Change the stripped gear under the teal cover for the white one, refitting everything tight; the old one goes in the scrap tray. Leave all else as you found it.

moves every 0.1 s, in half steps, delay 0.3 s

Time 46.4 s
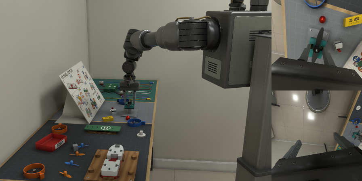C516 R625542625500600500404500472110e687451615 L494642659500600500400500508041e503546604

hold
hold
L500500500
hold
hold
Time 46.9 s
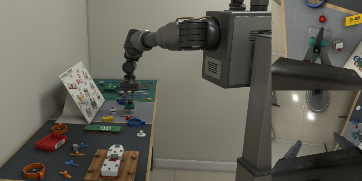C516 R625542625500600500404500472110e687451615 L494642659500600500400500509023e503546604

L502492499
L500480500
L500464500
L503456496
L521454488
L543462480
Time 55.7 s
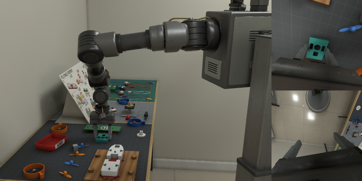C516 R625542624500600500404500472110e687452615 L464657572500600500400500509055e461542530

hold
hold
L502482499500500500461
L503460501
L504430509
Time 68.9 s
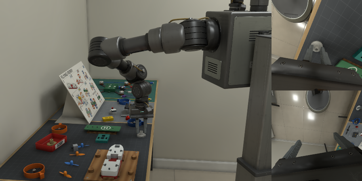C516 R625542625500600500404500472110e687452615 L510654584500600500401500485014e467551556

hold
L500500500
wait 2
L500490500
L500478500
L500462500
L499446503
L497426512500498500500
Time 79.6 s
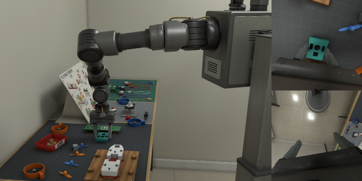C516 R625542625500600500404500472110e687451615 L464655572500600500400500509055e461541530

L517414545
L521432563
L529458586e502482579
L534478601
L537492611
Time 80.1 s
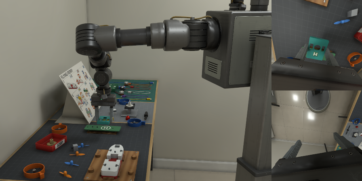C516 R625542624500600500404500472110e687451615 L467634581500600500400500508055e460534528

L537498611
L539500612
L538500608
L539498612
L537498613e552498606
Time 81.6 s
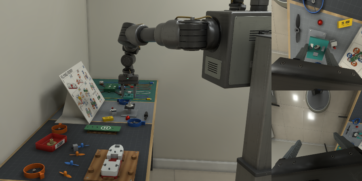C516 R625542625500600500404500472110e687451615 L494633659500600500400500509055e500539603

hold
hold
hold
L500520500
L500540500
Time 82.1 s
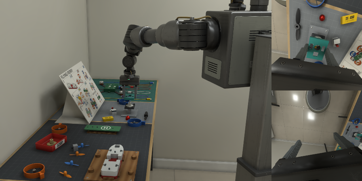C516 R624542624500600500404500472110e687451615 L494634661500600500400500508055e503541605

L502554499
L498548501
L500536500
L500520500
L500506500
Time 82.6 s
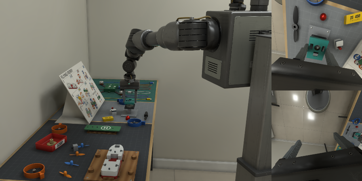C516 R625542625500600500404500472110e687451615 L494643661500600500400500508055e507548606

hold
hold
hold
L500504500
L500508500
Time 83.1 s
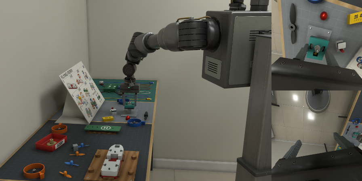C516 R625542624500600500404500472110e687451615 L494646661500600500400500509055e508550607

L500512500
L500520500
L500528500
L500532500
L500532500
hold
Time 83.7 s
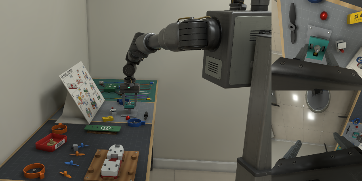C516 R625542624500600500404500472110e687451615 L494646661500600500400500508055e510551608

hold
L500520500
L500508500
L500502500
L500498500
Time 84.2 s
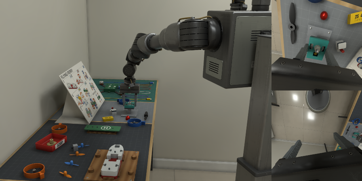C516 R625542623500600500404500472110e687451615 L494646661500600501400500508055e511552608

L500496500
hold
hold
hold
L500496500500502500518
hold
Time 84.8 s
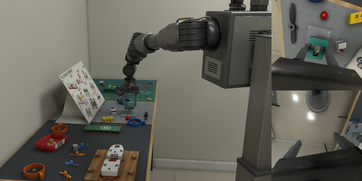C516 R625542625500600500404500473110e687451615 L494646661500600500400500508055e508550607

hold
hold
hold
hold
L502484499500500500468
L505464497e475464494
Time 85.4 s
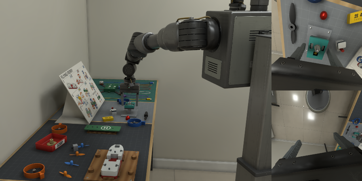C516 R625542625500600500404500473110e687451615 L494646661500600500400500509073e508550606

L517442490
L535432479
L555442467
L574468459
L583500455
L578526459
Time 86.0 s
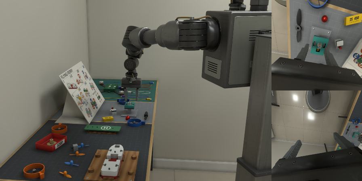C516 R625542625500600500404500472110e687451615 L499634659500600501400500509041e497539601

L556552469497498499500e507526501
L535562481e514534507
L517556490
L507538497
L500518500
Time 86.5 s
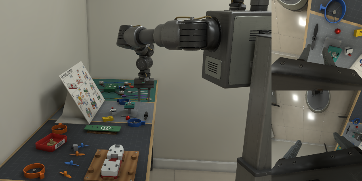C516 R625542624500600500404500472110e687451615 L516639649500600500400500508041e496543600

hold
hold
hold
L502520499
L502540499
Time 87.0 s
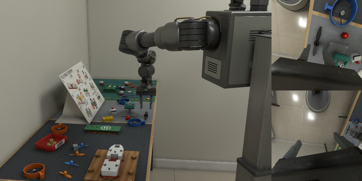C516 R625542625500600500404500472110e687451615 L517646648500600500400500508041e497546600

L502554499
L500550500
L500536500
L500520500
hold
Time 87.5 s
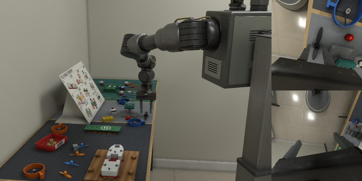C516 R625542625500600500404500472110e687451615 L518655648500600500400500508041e500553600

hold
hold
L500500500500500500460
hold
hold
hold
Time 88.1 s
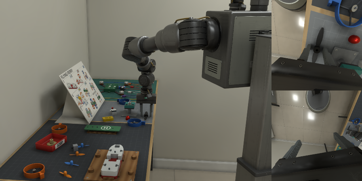C516 R625542625500600500404500472110e687451615 L518658648500600500400500508041e500554600

hold
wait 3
L500490500
L500478500
L498462501
L496450502
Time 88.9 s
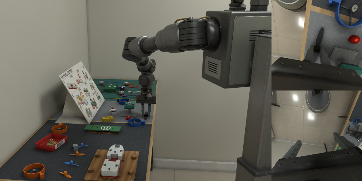C516 R625542625500600500404500472110e687451615 L518658648500600500400500508022e500554600

L491428504502500499500e474448492
L486412507e473438490
L470412512503500501500e474438488
L456424519504500500500
L438452527506500499500
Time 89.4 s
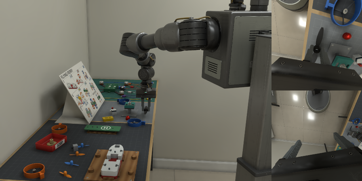C516 R625542625500600500404500472110e687451615 L516645649500600501400500508022e495544599

L426476535508500498500
L425500533508500498500
L433510531509500500500
L456516519
L475516512
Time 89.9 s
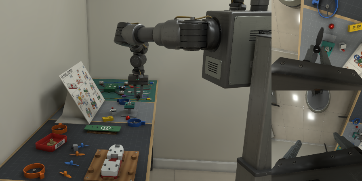C516 R625542624500600500404500472110e687451615 L502631655501600506400501508022e491537596

L491510504
hold
L500500500
hold
hold
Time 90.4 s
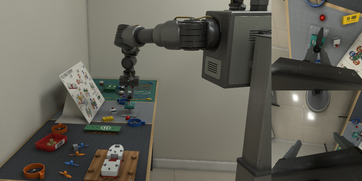C516 R625542625500600500404500472110e687451615 L494634659501600509400500508022e492540597

L502510499
L502520499
L500526500
L500524500
L501516497
L500508496
hold
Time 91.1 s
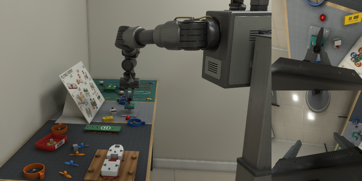C516 R625542625500600500404500472110e687451615 L494638659501600509400500508022e493543597

L499504498
L501504502
L501504506
L501506506
hold
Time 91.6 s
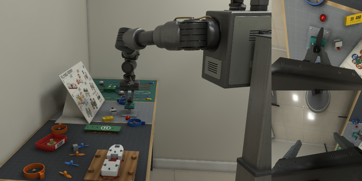C516 R625542624500600500404500472110e687451615 L494640659501600509400500508022e493543597

hold
hold
L501500502496500500500
L500500500491500500500
L500502500487500501500
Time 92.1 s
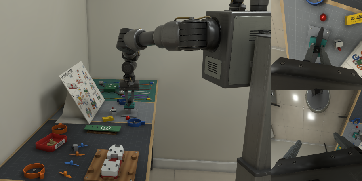C516 R625542624500600500404500472110e687451615 L494641659501600509400500508022e494544598

L500504500487498501500
L502508499492500502500
L502508499498500501519
L502510499
L500506500
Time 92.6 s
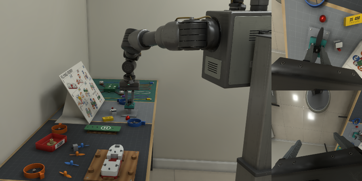C516 R625542625500600500404500473110e687451615 L494641659500600500400500508022e503546604

hold
hold
hold
hold
hold
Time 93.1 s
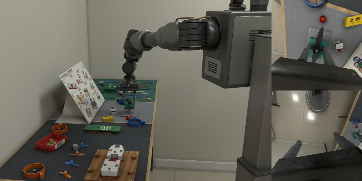C516 R625542625500600500404500472110e687451615 L494643659500600500400500508041e503546604

L499486498
L499470494
L498452481
L497446461e440450462
L494458436
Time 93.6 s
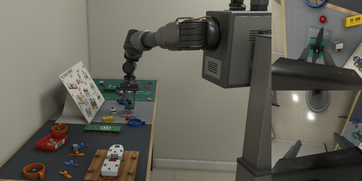C516 R625542625500600500404500472110e687451615 L494641659500600500400500508041e501544603

L492480417
L490512418
L494536430
L498556453
L499560474
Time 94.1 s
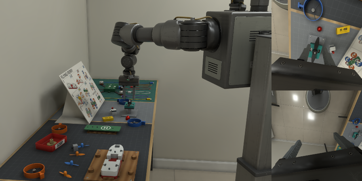C516 R625542624500600500404500472110e687452615 L493632645500600500400500508041e484537589

L502548490
L500534496
L499516498
hold
hold
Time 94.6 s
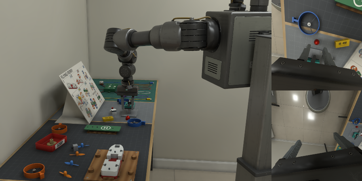C516 R625542625500600500404500473110e687452615 L492644636500600500400500508041e481544585

hold
hold
L503520501
L503540501
L502552499
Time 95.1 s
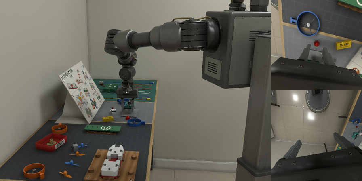C516 R625542625500600500404500472110e687452615 L492646636500600500400500508041e481545585

L498548501
L500536500e512518507
L500520500
L500506500
hold
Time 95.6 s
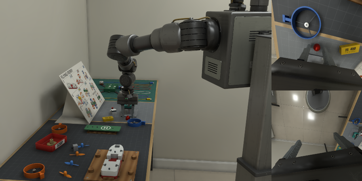C516 R625542625500600500404500472110e687451615 L492657636500600500400500508041e485552587

hold
L500500500500500500460
L500500500500500500460
L500500500500500500460
L500500500500500500471
hold
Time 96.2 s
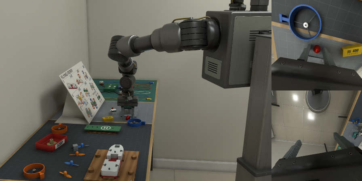C516 R625542625500600500404500472110e687451615 L492658636500600500400500508036e485552587

hold
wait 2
L500490500
L500478500
L501456502500496500500
L501436502500492500500
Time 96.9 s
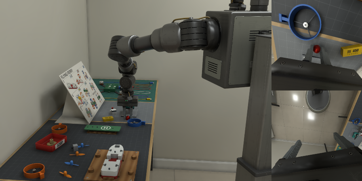C516 R625542625500600500404500472110e687451615 L492657636500600500400500508024e485552587

L501414511500482500500
L502400523500470500500e493444503
L504408547500450500500e514452529
L508434565497436499500
L510468583497422499500
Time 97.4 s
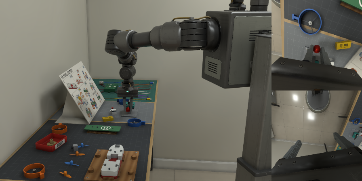C516 R625542624500600500404500472110e687451615 L492642638500600501400500499024e482545585

L509496586500418500500
L507514567501436502500
L503518539501462502500
L501512515
L498506501502496499500
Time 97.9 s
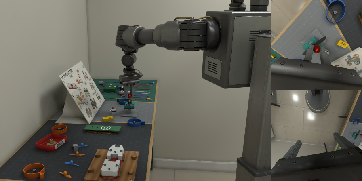C516 R625543625500600500404500473110e687451615 L494632657501600500421500438024e496541600

hold
L497500499500500500500
L501500502
hold
L502506499
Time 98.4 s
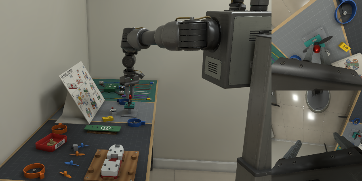C516 R624542624500600500404500472110e687451615 L494634659501600500426501433024e499543602

L500520500
L500526500
L500520500
L501510502
hold
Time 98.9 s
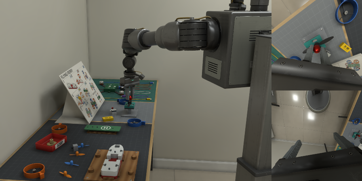C516 R625542624500600500404500472110e687451615 L494636659501600500426500433024e500544603

hold
hold
hold
L502504499500522500500
L500504500500550500500
L501504502500582500500
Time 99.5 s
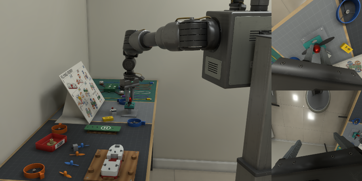C516 R625542624500600500404500472110e687451615 L494638659500600500426500433024e501546603

L503504501501604502500e500478504
L503504501501618502500
L503504501500618500500
L503504501498620501500
L503504501498620501500
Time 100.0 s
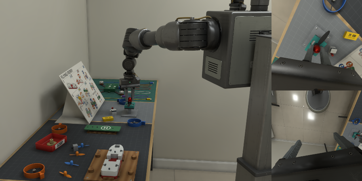C516 R625542624500600500404500472110e687451615 L494638659500600500403500478024e501543603

L503504501500620500500e501492502
L503504501500620500500e499498498
L503504501500618500500e499504498
L503504501500620500500e500504500
L503504501500620500500
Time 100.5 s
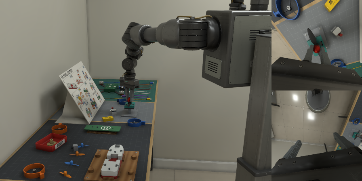C516 R625542624500600500404500472110e687451615 L494638659500600500432500573024e501539604

L503504501500620500500e501500502
L503504501500620500500e499506498
L503504501500620500500
L502504499500618500500e498500501
L502504499500622500500e497506499
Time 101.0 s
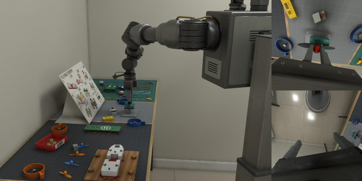C516 R625542624500600500404500472110e687451615 L494638659500600500538500592024e501539604

L502504499499622498500e500510500
L502504499499620498500e502502499
L502504499500618500500e500502500
L502504499500620500500e500502500
L502504499500618500500e500502500
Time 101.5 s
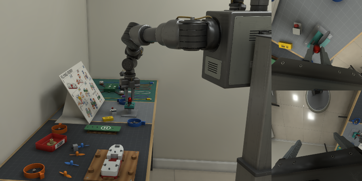C516 R625542624500600500404500472110e687451615 L494638659500600500599500514024e501539604

L502504499500614500510e500502500
L502504499500580500500
L500502500500540500500
L501498502500514500500
L500498500
